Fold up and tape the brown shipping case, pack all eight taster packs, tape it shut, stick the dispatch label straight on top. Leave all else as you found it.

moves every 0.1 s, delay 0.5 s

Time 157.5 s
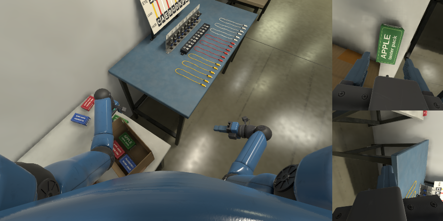C561 R572701330426557534448418524000e564649252 L425712353500600500547500588069e442644276 E500561

L485538508
L492540504
L497532501
L500521500
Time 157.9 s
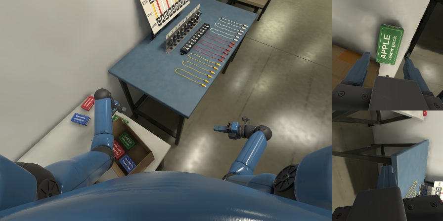C561 R572701330426557534448418524000e564649252 L423715354500600500547500588069e441643277 E500561

L501510500
hold
hold
L500500499500500500477
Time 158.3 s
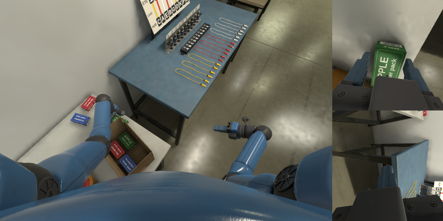C561 R572701329426557534448418524000e564649251 L420732356500600499547501588069e438638286 E500561

hold
hold
hold
hold
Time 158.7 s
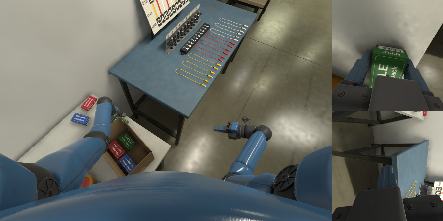C561 R572701330426557534448418524000e564649252 L419734356500600500547500588069e437637288 E500561

hold
hold
hold
hold
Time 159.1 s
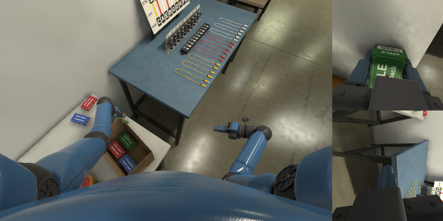C561 R572701330426557534448418524000e564649251 L419734356500600500547500588062e437637288 E500561

hold
L500498500
L500493500
L500485501
L500474500
L500464500500501500500
L499457505501502500500
L498452512501503500500
L498450515500503500500
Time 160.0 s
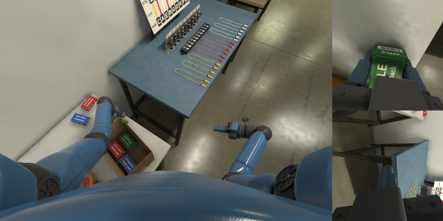C561 R572701330426557534448418524000e564649251 L420732356500600500547500588062e438638286 E500561

L499449516501504500500
L499450515501504500500
L498450514501503500500
L500449511501503500500
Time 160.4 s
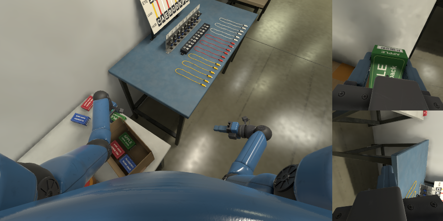C561 R572701330426557534448418524000e564649252 L419715358500600501549499587062e439641282 E500561

L504450506501504500500
L512458492503504500500
L521468478506504501500
L527482466508503501500
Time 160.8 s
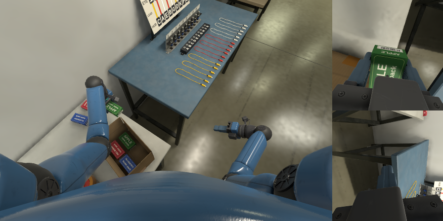C561 R572701330426557534448418524000e564649251 L419693364500600503554498584062e438639286 E500561

L529493460508503501500
L529498458506504501500
L529500458505504500500
L530501458504504499500
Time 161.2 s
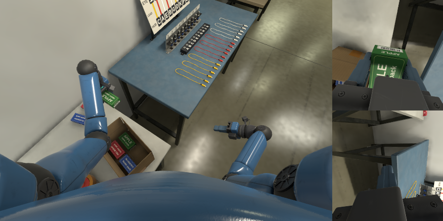C561 R572701329426557534448418524000e564649251 L422673363499600508559494581062e440640283 E500561

L530501458503503499500
L529502457502503499500
L528503455501504499500
L526505453499504499500
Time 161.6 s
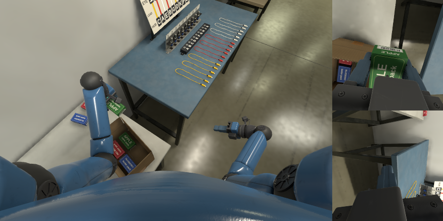C561 R572701330426557534448418524000e564649252 L435669347498598519563486576062e447648262 E500561

L523509452496504499500
L516515451491504500500
L509519453488503501500
L504513471492502500500
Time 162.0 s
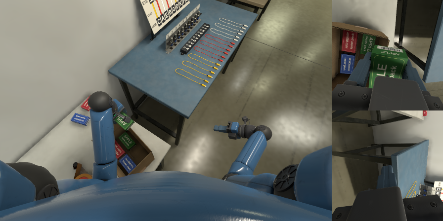C561 R572701330426557534448418524000e564649251 L448670327500597524567482572062e449650240 E500561

L501504491497501500500
L500501499
hold
L500503500499500500500
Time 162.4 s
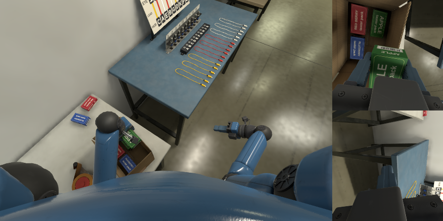C561 R572701330426557534448418524000e564649252 L456674306501599515571489569062e446647223 E500561

L500520499494500500500
L501539499490500501500
L502546501492500501500
L502547502
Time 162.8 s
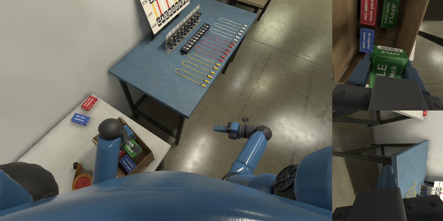C561 R572701330426557534448418524000e564649251 L457677301501599510572492569062e446647221 E500561

L502547502
L502546501
L502546501
L502545501
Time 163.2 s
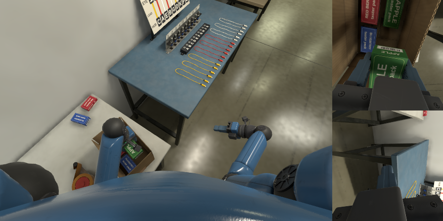C561 R572701330426557534448418524000e564649252 L457689301500600500572500569062e446648224 E500561

L501543501
L500538500
L500528500
L500518500501500500510
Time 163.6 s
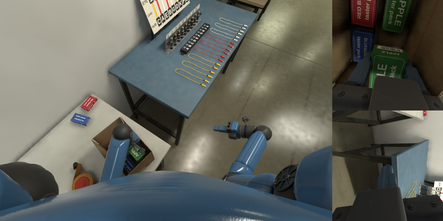C561 R572701330426557534448418524000e564649251 L458710302500600499572501569062e446648224 E500561

L500509499501500500507
L500502499
hold
hold
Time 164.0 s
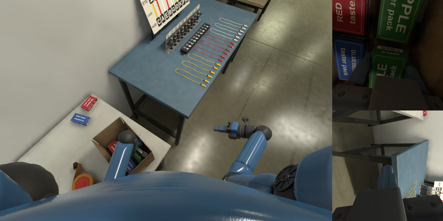C561 R572701330426557534448418524000e564649251 L459729302500600499572501569062e446648227 E500561

hold
hold
hold
L500497500
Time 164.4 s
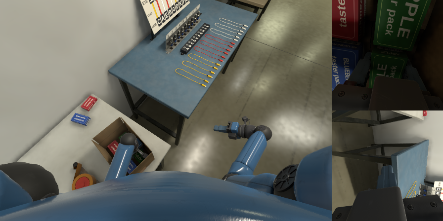C561 R572701330426557534448418524000e564649251 L459732302500600499572500569069e446648228 E500561

L500484500
L500469500
L500458499
L499452499
L499450498
L498450499
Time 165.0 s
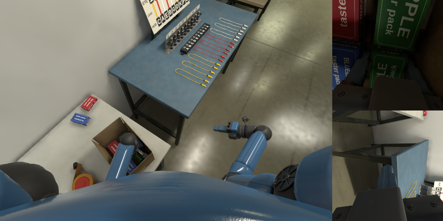C561 R572701330426557534448418524000e564649251 L459731302500600499572500569069e446648227 E500561

L498449499
L498449498500500500500
L498449499505500499500
L494452502510499499503
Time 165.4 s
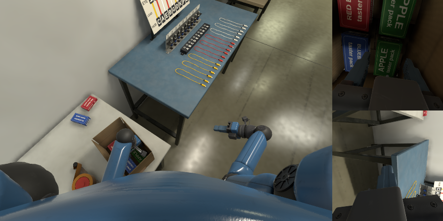C561 R572701330426557534448418524000e564649252 L458712302500600500572500569069e446647223 E500561

L477467507508496499500
L460482512505494500506
L452488516505492501500
L449489517506491503503
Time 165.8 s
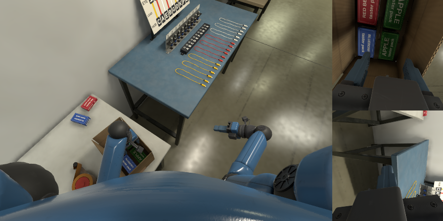C561 R572701330426557534448418524000e564649251 L457689301500600502573498569069e446647222 E500561

L449488518506491504500
L449488517506491504500
L449488515505492504500
L449488515504492504500
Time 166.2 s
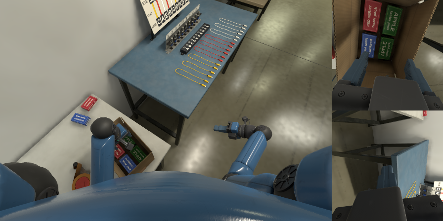C561 R572701330426557534448418524000e564649252 L445676305501599513568489573075e451648224 E500561

L449488516503491504500
L448489515503491504503
L448489515502491503500
L449488515501492502500
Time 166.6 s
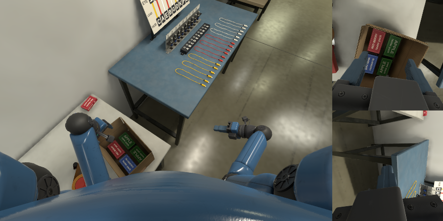C561 R572701330426557534448418524000e564649251 L423671312495597522558485580078e453649235 E500561

L450488514500492502500
L450488514499491501500
L450488514499491500500
L450488513499492500500
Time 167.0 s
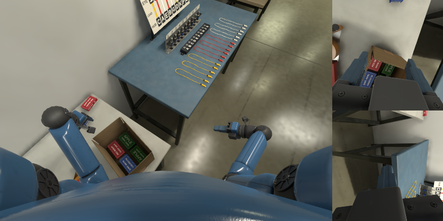C561 R572701330426557534448418524000e564649251 L398665320487596525547484587078e445649249 E500561

L451489513499492500500
L452489513498492499500
L452488513496492497500
L452488513495492495500
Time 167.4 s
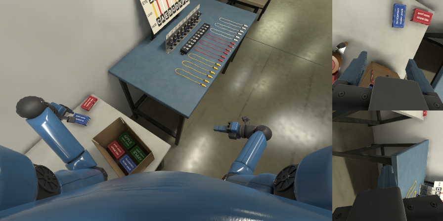C561 R572701330426557534448418524000e564649251 L379661325483596523537485592081e432646263 E500561

L452489512494492494500
L456489511493492493500
L474492507496495495500
L492497501
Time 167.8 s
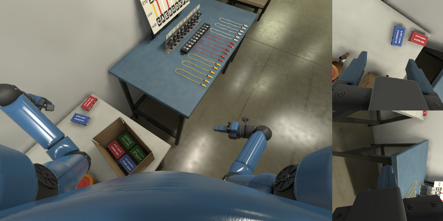C561 R572701330426557534448418524000e564649251 L354655332484597517524488596081e415637275 E500561

hold
hold
hold
hold
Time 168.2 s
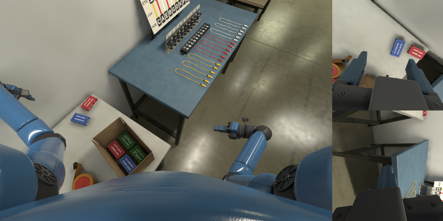C561 R572701330426557534448418524000e564649251 L338651336492599507513494599081e399622285 E500561

L499501502
hold
hold
hold
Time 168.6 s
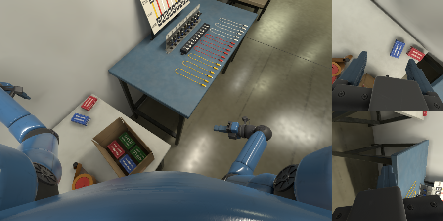C561 R572701330426557534448418524000e564649252 L337651336492599507512494599081e399622285 E500561

hold
R500501500 L501501500
R500505500e500505500 L500505500e500504500
R500510500e500511500 L500510500e500510501
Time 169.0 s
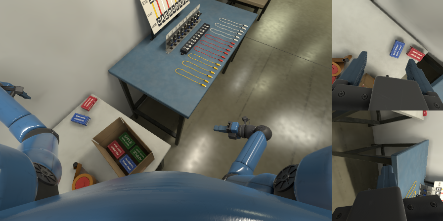C561 R572701330426557534448418524000e564649251 L337651337492599507512494599081e399622285 E500561

R500515500e500516500 L500515500e499516501
R500519500e500519500 L500519500e500519500
R500524500e501520501 L500524500e501521500
R500524500e501520501 L500525500e501521500
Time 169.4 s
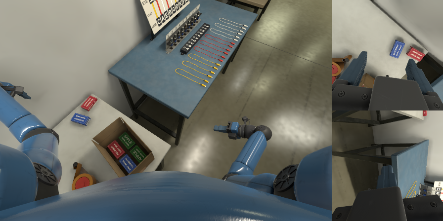C561 R572701330426557534448418524000e564650252 L337651337492599507512494599081e399623285 E500561

R500521500e500520500 L500521499e500520500
R500519500e500520500 L500519499e500519500
R500519500e500519500 L500519500e500519500
R500518500e500519500 L500518500e500518501
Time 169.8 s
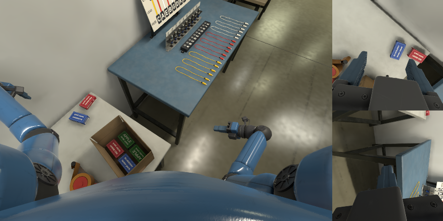C561 R572702330426557534448418524000e564650252 L337652337492599507512494599081e399624285 E500561

R500519500e500519500 L500519500e500519501
R500519499e500520500 L500518500e500519501
R500520500e500520500 L500519500e500519501
R500519500e500520500 L500518500e500519501
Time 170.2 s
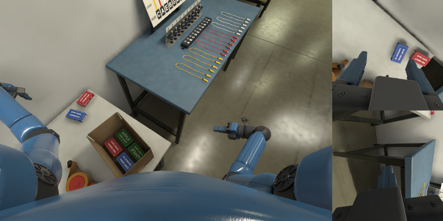C561 R572703330426557534448418524000e564650252 L337653337492599507512494599081e399624285 E500561

R500518500e500520500 L500519500e500519500
R500519500e500520500 L500519500e500519500
R500520500e500520500 L500519499e500520500
R500520500e500520500 L500520499e500520500
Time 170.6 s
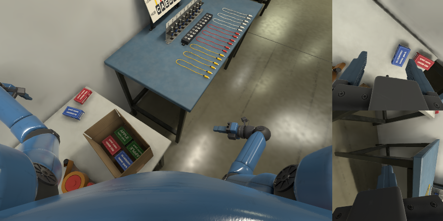C561 R572703330426557534448418524000e564650252 L337653337492599507512494599081e399624285 E500561

R500518499e500520500 L500519500e500519501
R500519499e500520500 L500519500e500519501
R501519500e500520500 L500518500e500519501
R501518500e500520500 L501519500e500520501
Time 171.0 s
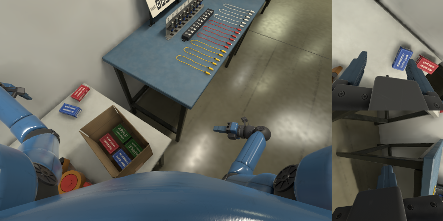C561 R572703330426557534448418524000e564650252 L337653337492599507512494599081e399624285 E500561

R500516500e499520499 L500516500e499519501
R500512500e499518499 L500512500e499516501
R500506500e500510500 L500506500e499509501
hold
